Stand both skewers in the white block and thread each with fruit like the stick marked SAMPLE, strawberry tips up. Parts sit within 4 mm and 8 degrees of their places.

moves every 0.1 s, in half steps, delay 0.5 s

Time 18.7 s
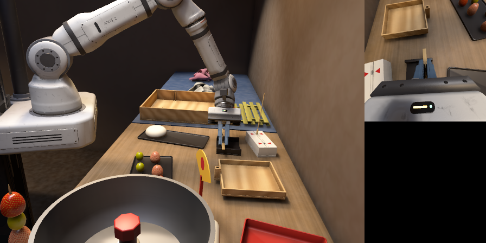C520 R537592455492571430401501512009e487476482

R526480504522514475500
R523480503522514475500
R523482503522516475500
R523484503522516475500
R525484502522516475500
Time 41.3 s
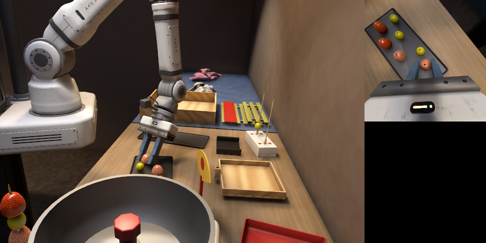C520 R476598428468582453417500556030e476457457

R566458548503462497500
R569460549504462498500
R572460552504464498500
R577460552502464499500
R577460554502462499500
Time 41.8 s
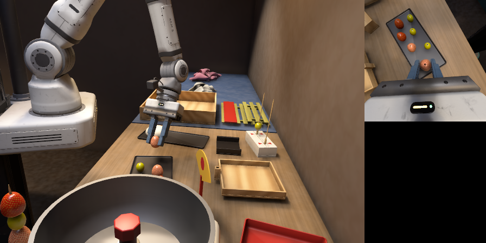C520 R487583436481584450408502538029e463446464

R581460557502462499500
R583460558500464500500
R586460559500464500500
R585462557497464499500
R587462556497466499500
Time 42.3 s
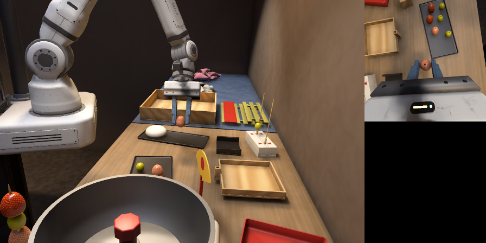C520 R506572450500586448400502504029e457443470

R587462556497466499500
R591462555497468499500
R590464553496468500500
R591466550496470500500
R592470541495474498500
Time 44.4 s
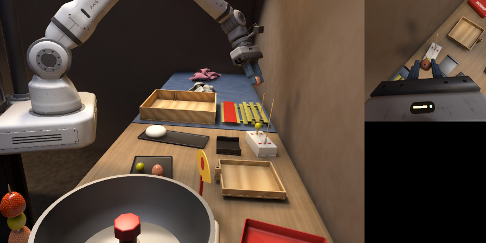C520 R568549482536583456423500436029e470456481

R497544497
R496560500
R496570500
R496572500
R493568499
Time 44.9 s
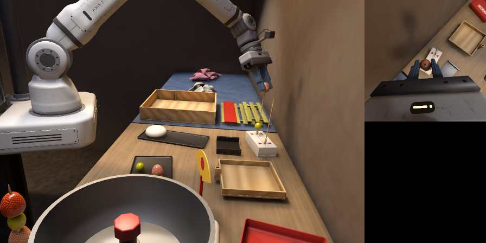C520 R574554475533584456423497436029e475460479

R496560500
R497544499
R497526499
R497512499
hold
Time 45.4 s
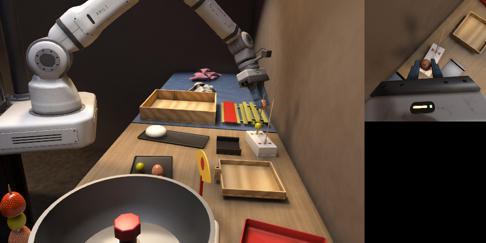C520 R572571474533583456423497436029e481467480

hold
hold
hold
R500498500
hold
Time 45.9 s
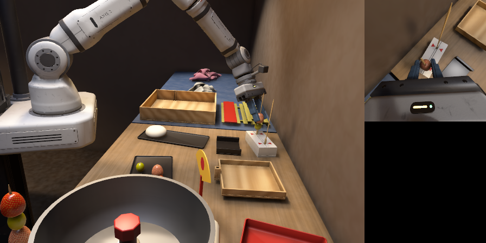C520 R572580474533583456423497436029e483471481

R500498500
hold
R500498500
hold
R500498500500500500511
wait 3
R497498503
R487486516
R472472527500502500497
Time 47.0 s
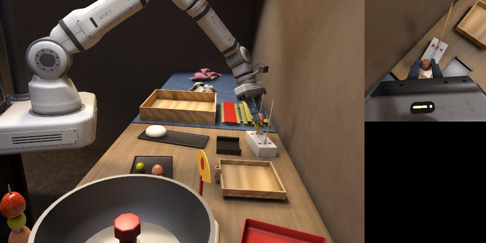C520 R572579474533583456423497436032e483470481

R442468518501508502500
R416474497503514501496
R403486472504520500500
R399496456504524498497
R399504447502528499500
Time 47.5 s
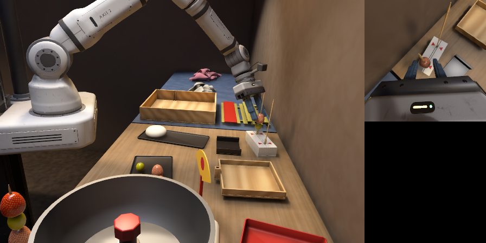C520 R569577477533583456423497436040e481468482

R399508443503530501500
R401510440503532501500
R402512439502532499500
R402514439500532500500
R404514439500534500500
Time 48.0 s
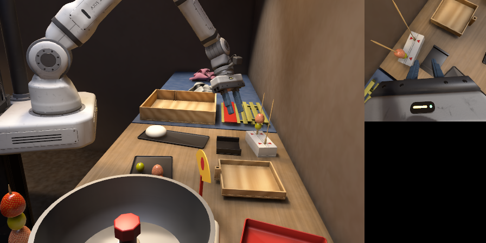C520 R544573470526584453412499452033e469454479

R404516439499536498500
R405516436497536499500
R406518438498536501500
R408520437498538501500
R411522438497538499500
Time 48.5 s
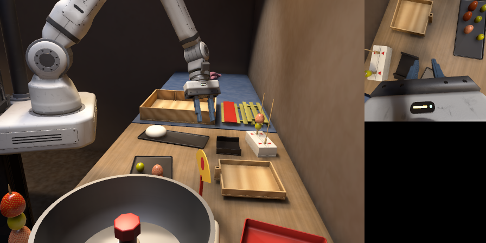C520 R518577454511585448402501480033e463448473

R415524438496538500500
R423524442496536502500
R432526448497534503500
R450526460498526505500
R469522472498518505500
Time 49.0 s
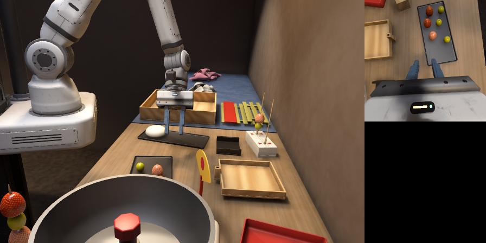C520 R492582437494584446401502514033e462446465

R486512487
R496504495
hold
hold
hold
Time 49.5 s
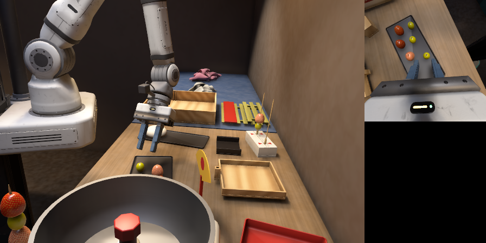C520 R476588425477582448409500540033e467450457

R497512493
R494524485
R493532479
R491532480
R493526483
R495520487
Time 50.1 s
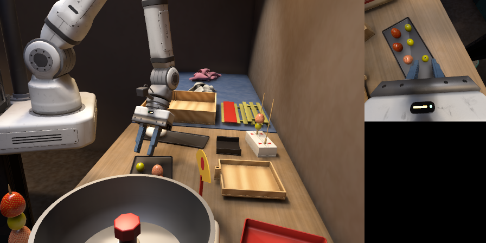C520 R476589424477582448409500541033e469451456

R497512493
R498504496
hold
hold
R500500500500500500497
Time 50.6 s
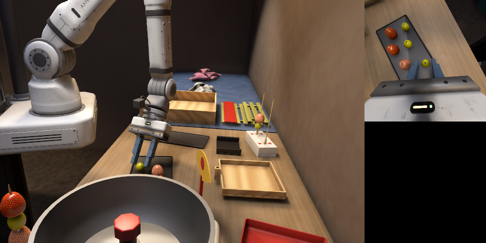C520 R474597419477582448409500541033e475457451

hold
R500500500500500500497
hold
R500500500500500500497
hold
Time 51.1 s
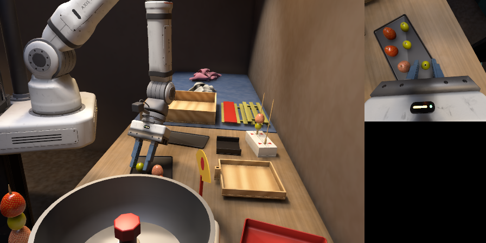C520 R473598419477582448409500541030e476457451

hold
R500500500500500500497
hold
R500500500500500500496
R500500500500500500509
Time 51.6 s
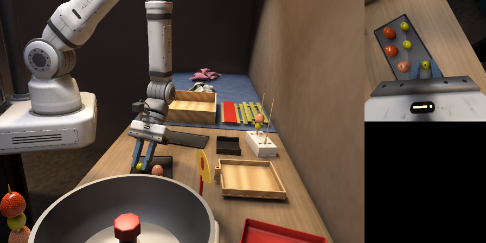C520 R473598419477582448409500541024e476458451

R500500500500500500509
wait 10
R501478502
R504452505501496497500
R524440520500484496500
R547442539503472497500
R562448549504464498500
R566454552504462498500
R567456554504462498500
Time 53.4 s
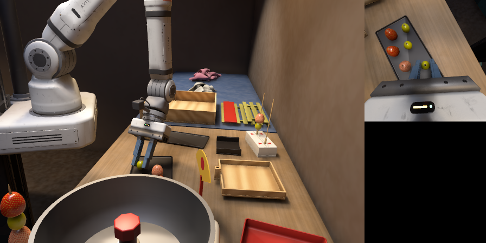C520 R474593419478582448408501540024e471453452

R572458556504462498500
R575460559502462499500
R578460560502462499500
R579460562502462499500
R581460563502462499500
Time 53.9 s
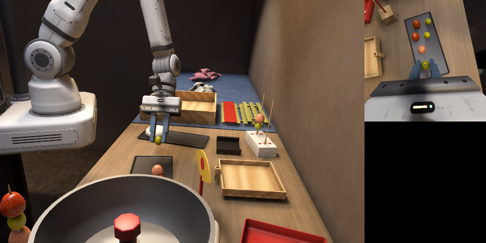C520 R490579432497584446400502509024e458443462

R585460566502462499500
R587460565500464500500
R588462563500464500500
R588464563498464501500
R588464563497466499500
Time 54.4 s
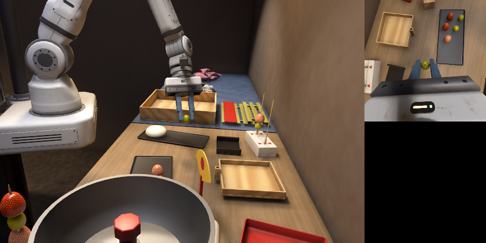C520 R511569448516585450403502474024e452440468

R588462563497468499500
R591464559497468499500
R592466557497468497500
R591470550497472497500
R587474541497476497500
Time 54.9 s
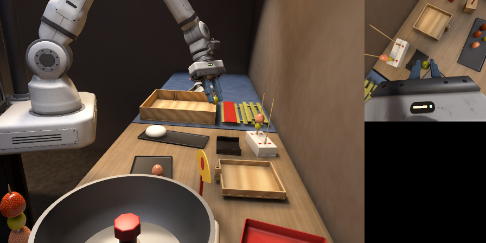C520 R535558466531585457417501444024e454442473

R570484522498484496500
R546494506
R523496499499498498500
R510498498
hold
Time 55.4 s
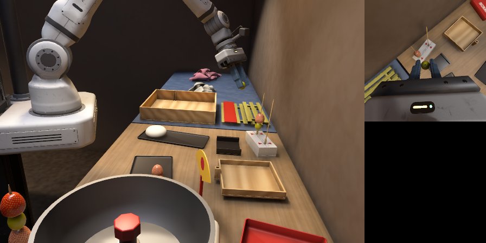C520 R559550480542583464435499424024e462448478

R500500500
R500500500
hold
hold
R518502486501500502500
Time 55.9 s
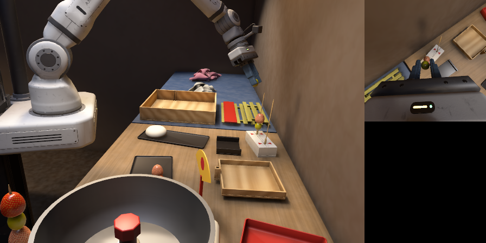C520 R566549481544582465438500422024e465451478

R536504472500500504500
R538512471500500504500
R528518479499500503500
R513522490
R503528497
R497544499
R496558500
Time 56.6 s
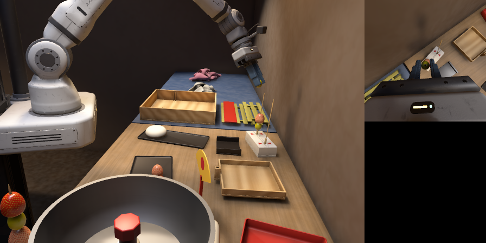C520 R571550477542583465438498422024e470454476

R496564500
R496558500
R496542500
R496526502
R498512501501500502500
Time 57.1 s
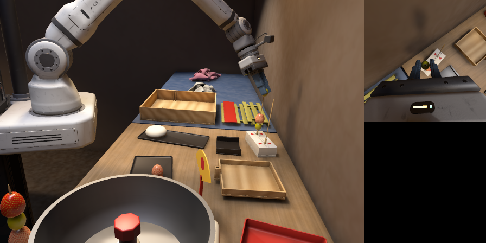C520 R574559475542584464438498422024e475459477

hold
hold
hold
hold
R500500500500500500511
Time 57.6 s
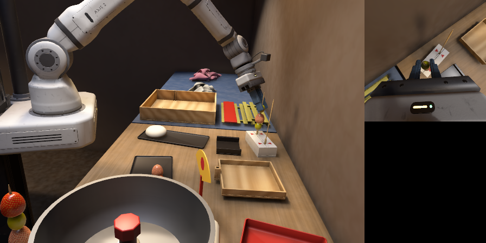C520 R573571475542584464438498422024e478463478

hold
hold
hold
R496496502
R483484512
R470472521500502500497
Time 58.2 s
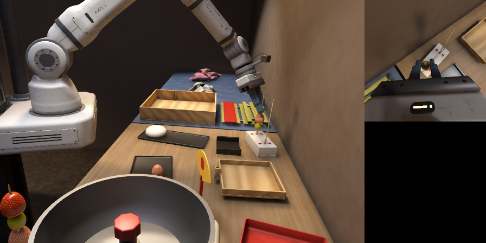C520 R573571475541584465438497422031e478463478

R459470515506510499500
R452478501515522500500
R455490487520528500500
R461498480520532500500
R464502476518534501500
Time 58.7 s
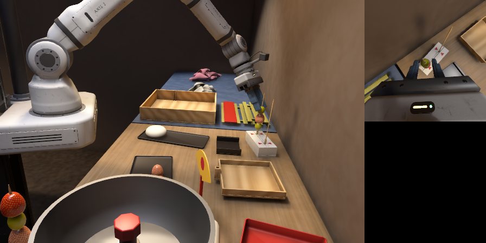C520 R570568477541584464438498422035e475460479

R466502476518534501500
R466502476518534501500
R467502475519534503500
R468502477516534502500
R468504477516534502500
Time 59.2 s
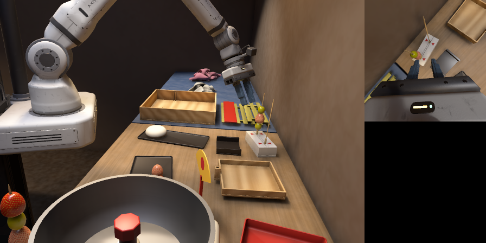C520 R558565474533589468420509441032e469453475

R468504477516534502500
R470504476516536502500
R470504476514536503500
R470504476514536503500
R468504477514536503500
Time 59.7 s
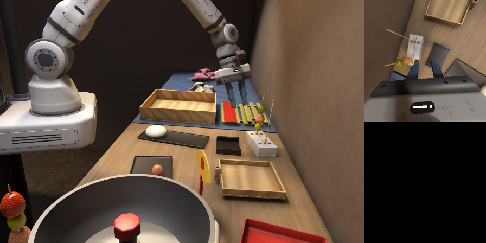C520 R549566468523594475405515472032e467450470

R471504478513536501500
R471504478513534501500
R471506478514534503500
R473504477514536503500
R473504477512536503500
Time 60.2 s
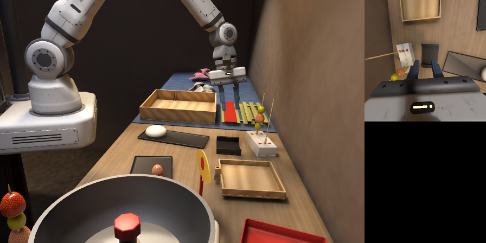C520 R541567462514597482401515507032e464448465

R472504479512536503500
R472506479512536503500
R474506479512536503500
R474504479512536503500
R474504479510536504500
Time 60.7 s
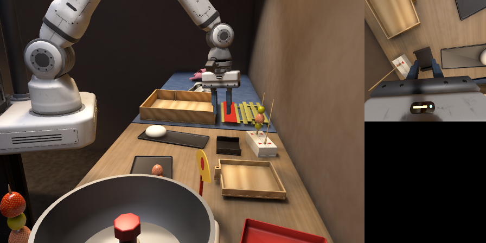C520 R533569456508599491409511541032e462446460

R474504479510536502500
R474506479510536504500
R474506481512536503500
R476504480510536504500
R476504480510536504500
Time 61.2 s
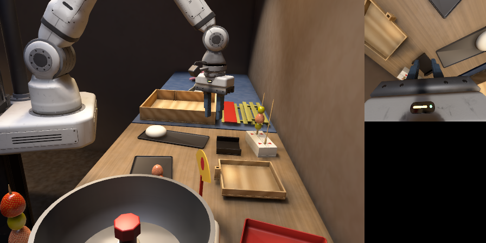C520 R526570450503600500429502570032e460444455

R476504480510536504500
R476506480510538504500
R474506481510538504500
R476504480510536504500
R476504480510536504500
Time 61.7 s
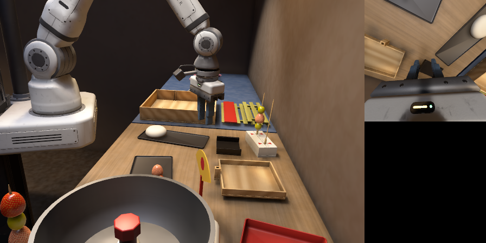C520 R519571445501600510456492590032e458443449

R477504482509536505500
R477504482509536507500
R479506481511536506500
R479506481510536504500
R479506481509536505500
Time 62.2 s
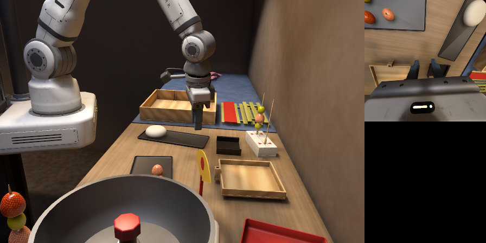C520 R513573439503598519490481598032e455442444

R477504482509536507500
R479504481511536506500
R479504481510536504500
R480506483509536505500
R481506482509536507500
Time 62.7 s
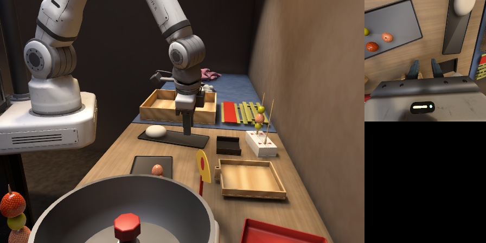C520 R507574434506596527525473593032e453442439

R481506480511536506500
R479504481511536506500
R479504481509536507500
R481506482509536507500
R481506482509536505500
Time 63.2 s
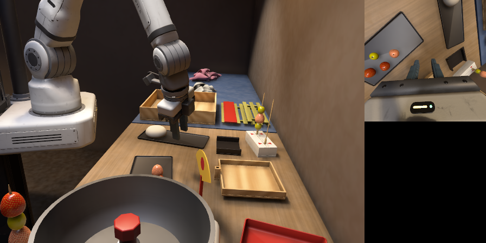C520 R501576429511594533556467576032e451442434

R481506480510536504500
R481504480511536506500
R481506480511536506500
R481506482509536507500
R481506482509536507500
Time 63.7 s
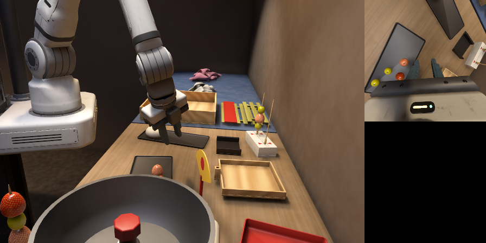C520 R496577424518591537580464549032e448442428

R482504479511536506500
R482506479511536506500
R481506480511536506500
R481506482510536504500
R483506481510536504500
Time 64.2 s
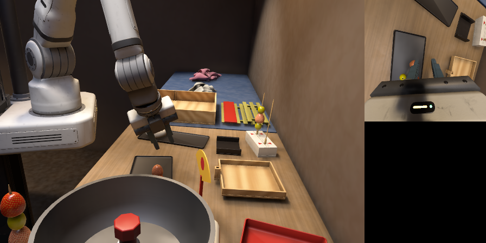C520 R491579419526589539593466515032e445443423

R482508479511536506500
R481508480511536506500
R481508480511536506500
R482508479511536506500
R482508479511536506500
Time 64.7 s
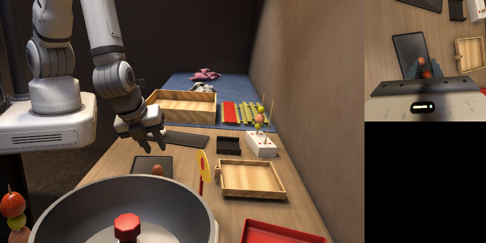C520 R486580413535586537593471480032e442444418

R482508479511536506500
R482508479512536503500
R483508481512534503500
R490506487508520503500
hold
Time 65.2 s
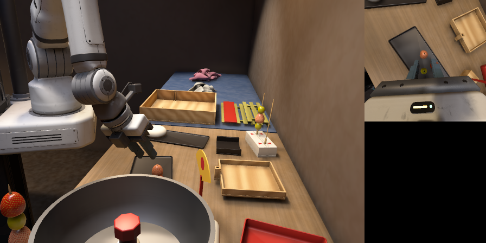C520 R481583408542584534582480446032e438445412

hold
hold
R492504492505516502500
R486510482510530504500
R482514479512534503500
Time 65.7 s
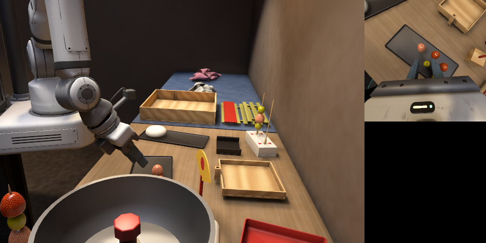C520 R478584404547583530568488428032e436446408

R486514482510530504500
R493516488509524505500
R499514492508516503500
R500510496505508502500
hold
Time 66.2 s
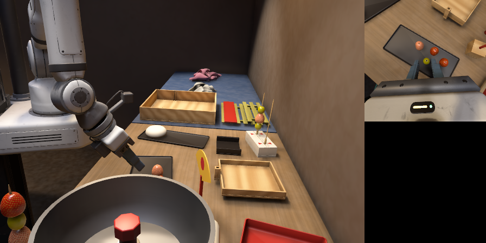C520 R475586401551582527555494417032e434448405

hold
hold
hold
R509510507
R519522514
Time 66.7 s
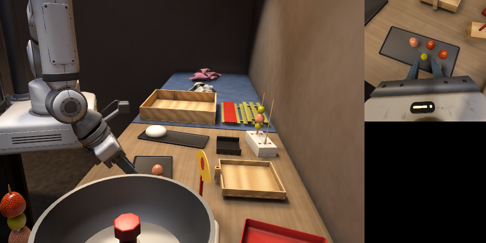C520 R474589399552582525544500410032e435450402

R524532516
R523534514
R517528510
R514520507
R509510505
R503504503
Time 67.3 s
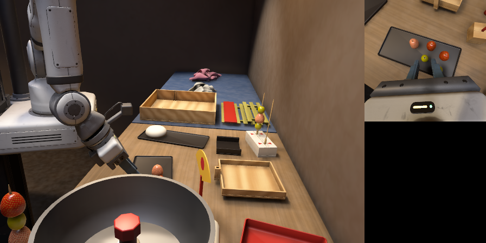C520 R477592401552582525544500410032e439453400

R500502500
hold
hold
R500500500500500500497
hold
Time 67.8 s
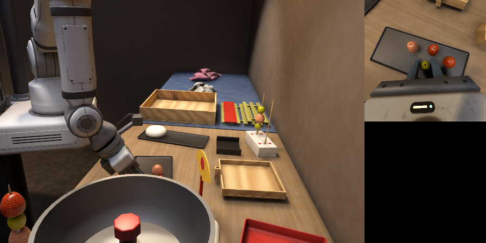C520 R481598403552582525544500410032e444458398

hold
R500498500500500500497
hold
R500500500500500500497
hold
